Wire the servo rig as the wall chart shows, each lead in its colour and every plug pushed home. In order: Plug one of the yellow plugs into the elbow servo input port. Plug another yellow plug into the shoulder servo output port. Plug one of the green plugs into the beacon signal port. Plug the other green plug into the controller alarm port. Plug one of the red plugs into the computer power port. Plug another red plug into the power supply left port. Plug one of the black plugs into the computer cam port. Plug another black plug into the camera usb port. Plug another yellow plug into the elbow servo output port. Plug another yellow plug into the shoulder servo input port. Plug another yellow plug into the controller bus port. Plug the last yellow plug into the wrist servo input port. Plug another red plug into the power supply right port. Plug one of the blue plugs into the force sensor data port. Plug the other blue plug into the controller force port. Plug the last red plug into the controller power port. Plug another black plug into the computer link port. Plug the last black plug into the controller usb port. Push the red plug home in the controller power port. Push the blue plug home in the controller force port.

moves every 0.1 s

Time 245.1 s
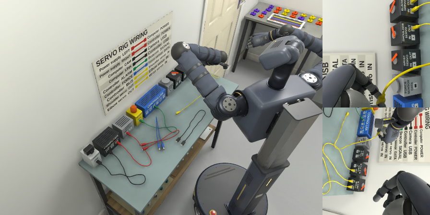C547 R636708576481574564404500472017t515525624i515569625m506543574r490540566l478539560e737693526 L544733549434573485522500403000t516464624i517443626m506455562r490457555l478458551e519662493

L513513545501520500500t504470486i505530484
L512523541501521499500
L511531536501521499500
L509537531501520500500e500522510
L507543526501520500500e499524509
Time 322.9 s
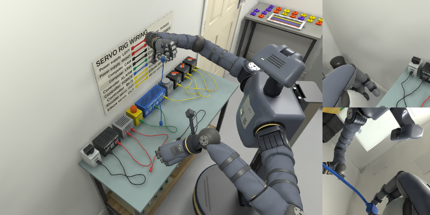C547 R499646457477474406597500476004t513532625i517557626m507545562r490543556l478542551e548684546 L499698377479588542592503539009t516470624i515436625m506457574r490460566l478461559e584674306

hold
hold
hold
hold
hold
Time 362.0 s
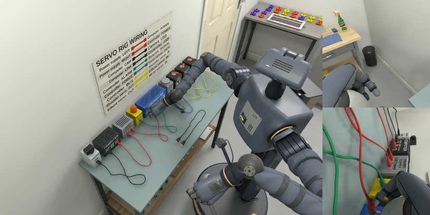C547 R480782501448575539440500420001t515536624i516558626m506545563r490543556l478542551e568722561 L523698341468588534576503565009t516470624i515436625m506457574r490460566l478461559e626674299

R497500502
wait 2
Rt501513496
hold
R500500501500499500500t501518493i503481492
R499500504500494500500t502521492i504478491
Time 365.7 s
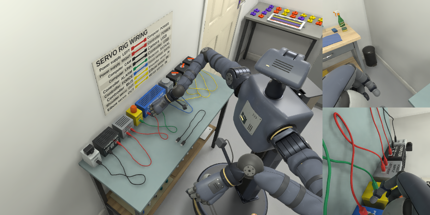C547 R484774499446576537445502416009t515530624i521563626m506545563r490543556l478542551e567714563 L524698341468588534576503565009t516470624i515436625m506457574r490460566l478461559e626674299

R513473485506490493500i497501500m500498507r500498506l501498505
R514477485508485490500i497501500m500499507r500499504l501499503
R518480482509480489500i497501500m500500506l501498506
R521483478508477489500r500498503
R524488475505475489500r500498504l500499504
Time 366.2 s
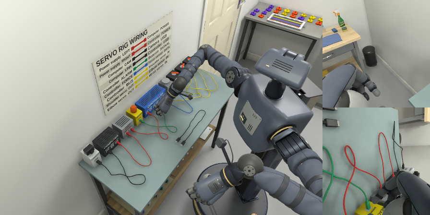C547 R494762489449580532475522406009t515530624i516564626m507543573r490541561l479539557e564710563 L523698341468588534576503565009t516470624i515436625m506457574r490460566l478461559e626674299

R525493475503473490500m500500501
R525497476500471492500r500500502
R525500476497470494500r500501501
R524503476494470496500r500501501
R524507477491470498500r500501501
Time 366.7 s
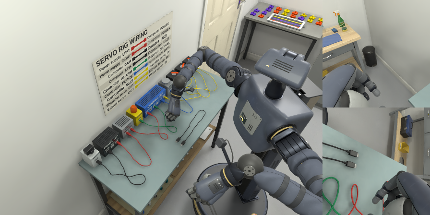C547 R508760474449586503531521407009t515530624i516564626m507543574r490540565l478539559e562712562 L523698341468588534576503565009t516470624i515436625m506457574r490460566l478461559e626674299

R523513478488470499500
R520518481486471501500
R516522485484473504500
R512524489485478504500
R510525491488485503500
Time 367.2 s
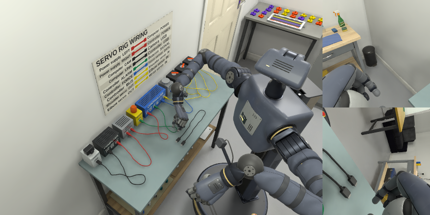C547 R518770463457579456573503432009t515530624i516564626m507543574r490540566l478539559e564717561 L523698341468588534576503565009t516470624i515436625m506457574r490460566l478461559e626674299

R509523491493491503500
R509520492497496502500
R507515494
R503508497
hold
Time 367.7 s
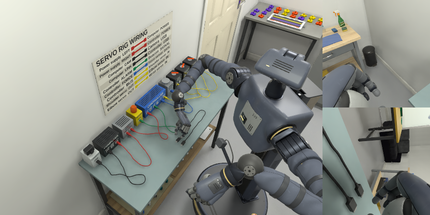C547 R522779459459574447579500438009t515530624i516564626m507543574r490540566l478539559e565724559 L524698341468588534576503565009t516470624i515436625m506457574r490460566l478461559e626674299

hold
R501510503t500498500i499502499
R502520505t500496500i499504499
R502521504i500503500
R501517503
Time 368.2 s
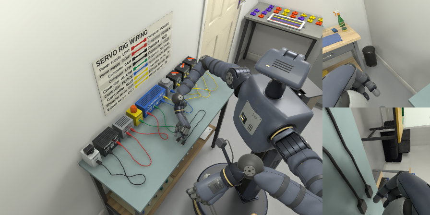C547 R522786460458574447579500438014t514527624i515567625m507543574r490540566l478539559e566727559 L524698341468588534576503565009t516470624i515436625m506457574r490460566l478461559e626674299

R501513501
R501509500
R501504500
hold
hold
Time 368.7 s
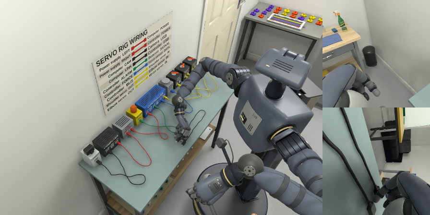C547 R523790460458574447579500438014t514526624i515567625m507543574r490540566l478539559e567729558 L524698341468588534576503565009t516470624i515436625m506457574r490460566l478461559e626674299

Rt501504500i500496500
Rt501505500i500495500
Ri500495500
Rt500504500i501494500
Rt500504500i501494500
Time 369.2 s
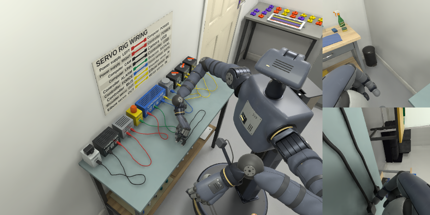C547 R523790460459574447579500438007t515531624i515563626m507543574r490540566l478539559e567729558 L524698341468588534576503565009t516470624i515436625m506457574r490460566l478461559e626674299

Rt500504500i501493500
Rt500499500
Rt501510497i502486496m500500499r500500499
Rt502522492i504476490m500500497r500500497l501501498
Rt504532486i506470484
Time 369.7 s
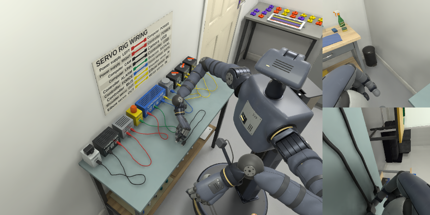C547 R523790460459574447579500438004t515532624i516558626m507543572r490540564l479539558e567729558 L524698341468588534576503565009t516470624i515436625m506457574r490460566l478461559e626674299

Rm500500497r500500497l501501497
R499498501t504532486i506470485m500500497r500500497
R499493501m500500497l500500498
R500486500t503528488i505472487m500500497r500500497l500500498
R500483499t503520493i504480492m500500497l500500498
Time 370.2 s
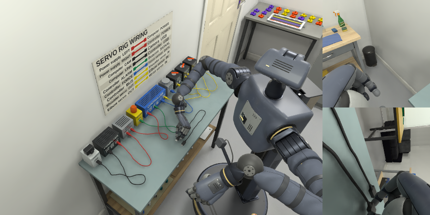C547 R523786461458574448579500438003t514534624i516559626m507544568r490540560l479540555e567727559 L523698341468588534576503565009t516470624i515436625m506457574r490460566l478461559e626674299

R500488499t502514496i502484495m500500497r500501497l500501498
Rm500500497r500501497l500501498
Rt504514496i499484494m500500497l500501498
Rt504516495m500501498r499501498l500501498
R499499500
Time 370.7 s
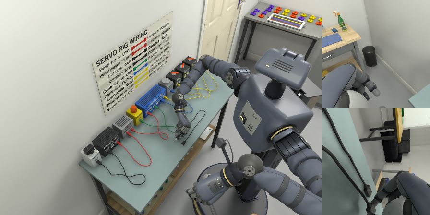C547 R523784460459574448579500438004t515532624i516559626m507544564r490541556l478542551e566725559 L523698341468588534576503565009t516470624i515436625m506457574r490460566l478461559e626674299

R495489498500502500500
R490477496500506500500i502485495m500501499r500502499
R485465494500511500500
R481457492500515500500
R479453491500517500500
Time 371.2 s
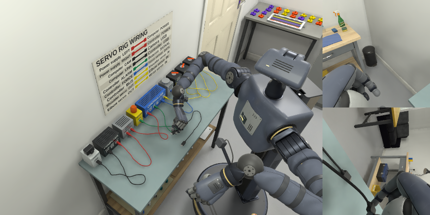C547 R515767458449575457566500425005t516533624i516559626m507545563r490543556l478542551e564720560 L523698341468588534576503565009t516470624i515436625m506457574r490460566l478461559e626674299

R479453490499518500500t502517494i503483493
R478454490499518501500t502516495i503484494
R477455490499518501500t502517495i503483494
R474457489500518500500t502517494
R469460488500518500500
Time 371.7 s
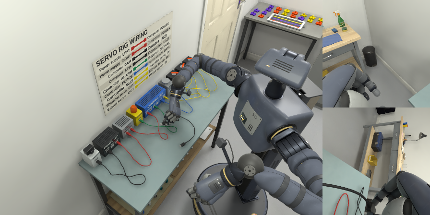C547 R501742453437574476537501407005t516533624i516559626m507545563r490543556l478542551e556720556 L524698341468588534576503565009t516470624i515436625m506457574r490460566l478461559e626674299

R464466486500518500500t502515495i503484494
R460473484500518500500t502517495i503483494
R456481482499518501500t502520493i503479492
R453491482499518501500t503523492i503477490
R453503482500518500500t503526490i504474488
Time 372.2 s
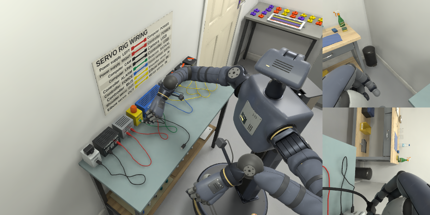C547 R476731444432574498503500400004t516533624i516559626m507545562r490543556l478542551e536728536 L523698341468588534576503565009t516470624i515436625m506457574r490460566l478461559e626674299

R454512482500518500500t504529488i506472487
R456522483500518501500t504531486i506469485
R460532484501518501500
R466539486501518501500
R471543488500517501500
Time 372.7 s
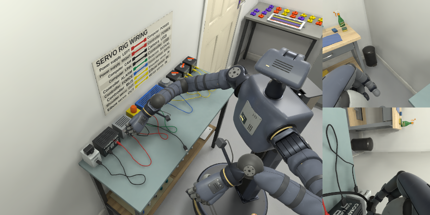C547 R454746436436574521469500405004t516534624i516559626m507545562r490543556l478542551e527735516 L523698341468588534576503565009t516470624i515436625m506457574r490460566l478461559e626674299

R475547490500517501500
R477550492501518501500
R478550492501518501500
R480550493500516501500
R482547498500511501500
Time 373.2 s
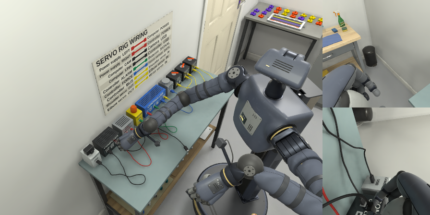C547 R442771433445573541440500420004t516534624i516559626m507545562r490543556l478542551e528745498 L523698341468588534576503565009t516470624i515436625m506457574r490460566l478461559e626674299

R485542503500507500500
R487530507
R490518508
R494509506t503527488i505472486
Rt502519493i503479492
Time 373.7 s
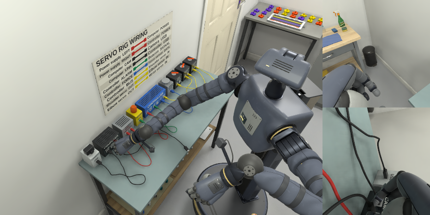C547 R436782435447573543437500422004t516534624i516559626m507545562r490543556l478542551e529747493 L523698341468588534576503565009t516470624i515436625m506457574r490460566l478461559e626674299

Rt501514495i502484494
Rt502515495
hold
R499500502499497499500
R497500503497495498500
R496499504
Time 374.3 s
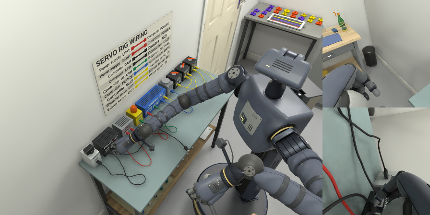C547 R436782436446574540440499420005t516533624i516559626m507545562r490543556l478542551e529747495 L523698341468588534576503565009t516470624i515436625m506457574r490460566l478461559e626674299

R497499503
hold
hold
R500500500
hold
R500500500500499500500
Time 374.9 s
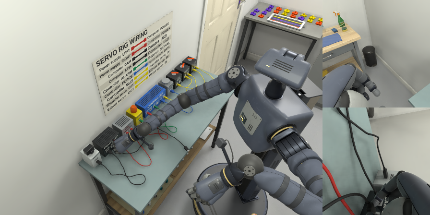C547 R435782436446575539441499420005t516533624i516559626m507545562r490543556l478542551e529747495 L523698341468588534576503565009t516470624i515436625m506457574r490460566l478461559e626674299

R500500500499497500500
R500499501499496501500
R500500502499497500500
R498500502
R497500502
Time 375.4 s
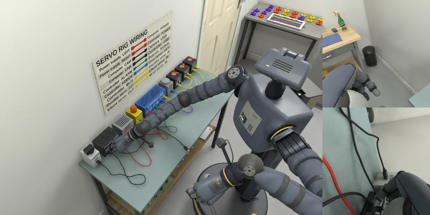C547 R434782437445575535444498417005t516533624i516559626m507545562r490543556l478542551e529746497 L523698341468588534576503565009t516470624i515436625m506457574r490460566l478461559e626674299

R497500502
R497500502
R497499502
hold
hold
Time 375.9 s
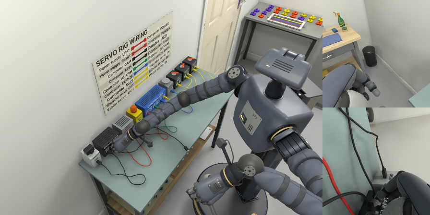C547 R433782438445575535444498417005t516533624i516559626m507545562r490543556l478542551e529746497 L524698341468588534576503565009t516470624i515436625m506457574r490460566l478461559e626674299

Rt500519494i503482493
Rt501522492i504479491
R499501502501499500500t502526490i505475489
R498501503505495498500t502529488i505472487
R497501503509490496500t503532486i506470485
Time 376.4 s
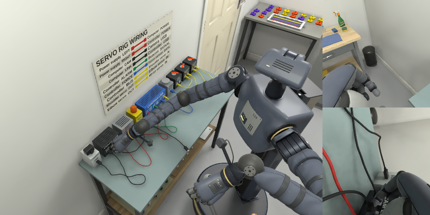C547 R433782438444575536449503414004t516533624i516558626m507545562r490543556l478542551e528745497 L524698341468588534576503565009t516470624i515436625m506457574r490460566l478461559e626674299

R496501505507489497500i506470485
R494501506503491498500t502531486
R492501507501495499500
R491501508501498500500
R492502509501496500500t497530487
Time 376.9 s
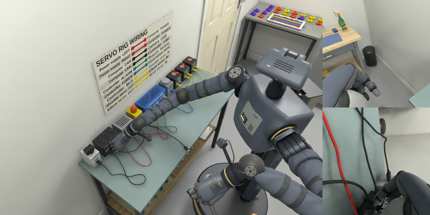C547 R431782439442574533460509409003t520534624i516559626m507545562r490543556l478542551e526741499 L524698341467588534576503565009t516470624i515436625m506457574r490460566l478461559e626674299

R493502508500494500500
R494502507500499500500
R494502505500505501500
R496502503500507501500t496529487i506468484
R498502501499506501500
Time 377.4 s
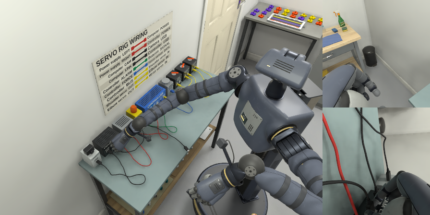C547 R431782439442574534457508410003t520534624i516559626m507545562r490543556l478542551e526741499 L524698341467588534576503565009t516470624i515436625m506457574r490460566l478461559e626674299

R500502500498505502500
R502502499498505502500
R502501499e500500501
hold
R501500499500500500500
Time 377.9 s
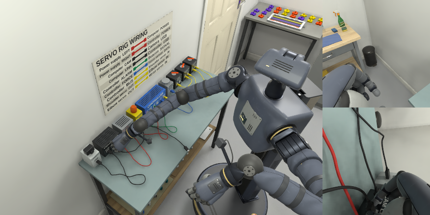C547 R432782439443574535452505412003t516534624i516559626m507545562r490543556l478542551e527742499 L523698341468588534576503565009t516470624i515436625m506457574r490460566l478461559e626674299

hold
Rt498523491i504475489
R500500499t499508498i501491498
R499500500t500499500i500501500
Rt500498500i499502500
R501499500t500497499i500503499
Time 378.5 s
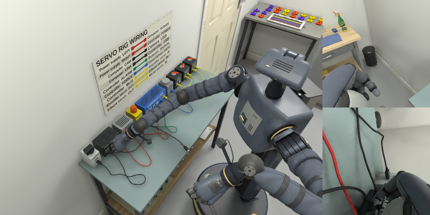C547 R432782439443574535452505412007t517532624i516561626m507545562r490543556l478542551e526742499 L524698341468588534576503565009t516470624i515436625m506457574r490460566l478461559e626674299

R508491497t500497499i500504499
R517482494t499495500i499506499m500499505r500498504l501498502
R523476495499499503500t499497501i499504500m500499504l500499503
R526476499498497507500i499502500m500499507r500498507l501498506
R526480502497494512500i500499500m500500503r500500504
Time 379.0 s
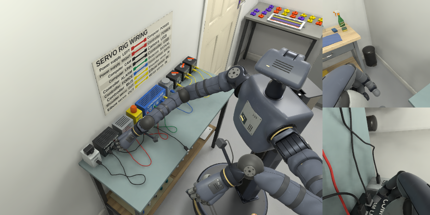C547 R441773437438572532454501411014t516527624i515568626m507544567r490541560l478540554e529744505 L524698341468588534576503565009t516470624i515436625m506457574r490460566l478461559e626674299

R524484503496490518500m500498505r500500503l500499502
R526486504494486522500m499499504r500500502l500500502
R528486505494483523500r500500502
R530488505494481522500r500500502
R531491505495479520500m500501502r500500502l500500502
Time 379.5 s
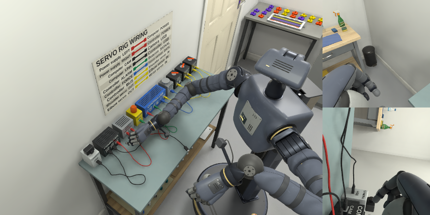C547 R455763438410544505484478404013t516527625i515567625m506543572r490541564l478539558e545750526 L524698341468588534576503565009t516470624i515436625m506457574r490460566l478461559e626674299

R532495505496477519500
R532497506497476518500r500499501
R531500506499475516500
R530501506500473515500l501500500
R530502507501472513500
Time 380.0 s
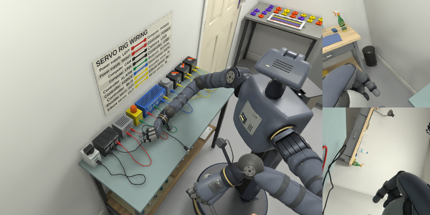C547 R473760439409514461536477410013t516527625i515566625m506543574r490540566l478539560e558749540 L524698341468588534576503565009t516470624i515436625m506457574r490460566l478461559e626674299

R529503506502472511500
R528502506504472510500
R528501506506471509500
R528501505508470507500
R528500505510470506500
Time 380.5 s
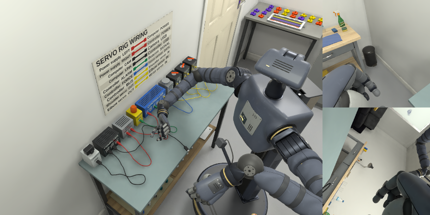C547 R490760440441505420580494441013t516527625i515566625m506543574r490540566l479539560e554739546 L524698341468588534576503565009t516470624i515436625m506457574r490460566l478461559e626674299

R527499505512471505500
R527500504514471504500
R527501503516472503500
R527503503517472502500
R526505502519473502500
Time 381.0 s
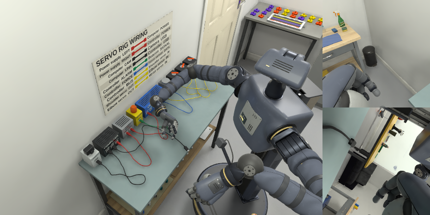C547 R508761442489526404599510491013t516527625i515566625m506543574r490540566l479539560e544731543 L523698341468588534576503565009t516470624i515436625m506457574r490460566l478461559e626674299

R525508501520474502500
R524511500522475502500
R523514499523476502500
R521515499523478502500
R518516499522480502500
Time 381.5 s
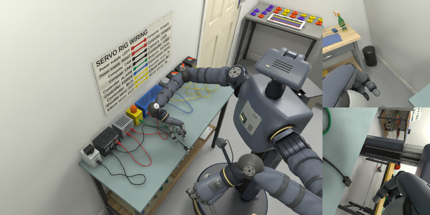C547 R523769443527562426592507539013t516527625i515566625m506543574r490540566l479539560e531728530 L523698341468588534576503565009t516470624i515436625m506457574r490460566l478461559e626674299

R517517499516486501500
R517517499511492501500
R517516501506496501500
R515513501
R509508501
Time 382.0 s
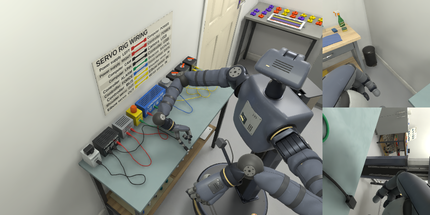C547 R532779443536575444584500554013t516527625i515566625m506543574r490540566l479539560e528730524 L523698341468588534576503565009t516470624i515436625m506457574r490460566l478461559e626674299

hold
hold
R499510502500497499500t500499500i500501500
R498521503500495500500
R498522502
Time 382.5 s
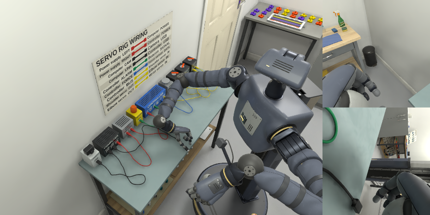C547 R532784444538575445582500557014t515527625i515567625m506544574r490540566l479539560e529732522 L524698341468588534576503565009t516470624i515436625m506457574r490460566l478461559e626674299

R498517502500498500500
R499512501
R500508500
R500504500
hold
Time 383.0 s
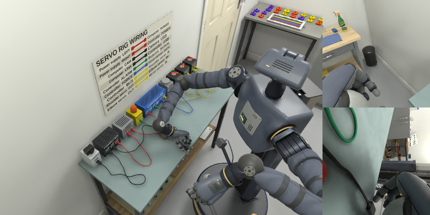C547 R532790445539574446581500558014t515526625i515567625m506544574r490540566l479539560e529735521 L524698341468588534576503565009t516470624i515436625m506457574r490460566l478461559e626674299

Rt500499500
hold
Rt500505500i500496500
Ri500495500
Rt500506500
Rt501505500i501494500
Rt501505500i501494500
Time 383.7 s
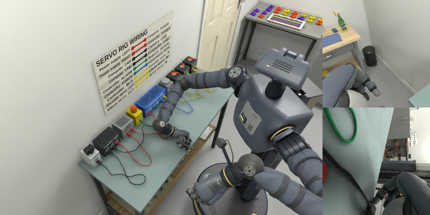C547 R532790445539574446581500558007t514532625i515564626m506544574r490540566l479539560e529735521 L524698341468588534576503565009t516470624i515436625m506457574r490460566l478461559e626674299

R500501500t501505500i501493500
Rt500502499i500496499
Rt501512496i502485495m500500499r500500499l500500499
R500501500t503524490i505475489m500500497r500500497l500500497
R500498500t504531486i507468484
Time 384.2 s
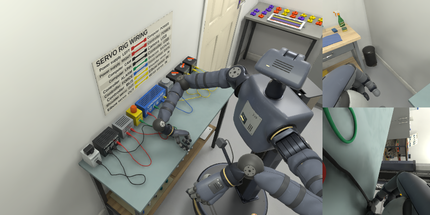C547 R532790445539574446581500558003t515534624i515561626m506544573r490540565l479539559e529734521 L524698341468588534576503565009t516470624i515436625m506457574r490460566l478461559e626674299

R500493500i506469485m500500497r500500497
R500486500t502523491i504476490m500500497r500500497l501501498
R500483500t502515495i503484494m500500497l501501498
R500488500t501514496i500485495m500500497r500500497l501501498
Rt505513496i497484494m500500497r500500497l500500498
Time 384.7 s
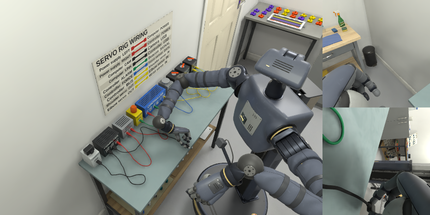C547 R532784445539575446581500558003t513535624i518561626m506544568r490540561l479540555e529732522 L524698341468588534576503565009t516470624i515436625m506457574r490460566l478461559e626674299

Ri500485494m500500497l500500498
Rt505515495i502485495m500500497r500501497l500500498
hold
Rm500500497l500501498
hold
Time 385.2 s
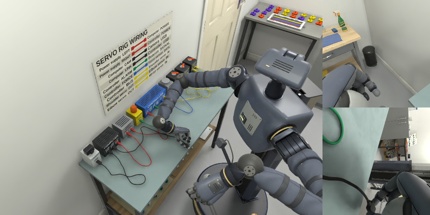C547 R532784445539575446581500558003t516534624i516561626m506544564r490541557l479541552e529732522 L523698341468588534576503565009t516470624i515436625m506457574r490460566l478461559e626674299

Rt501515495m500501498r499501499
hold
Re505509499
Rr500502499e509517498
R500500500e509518497
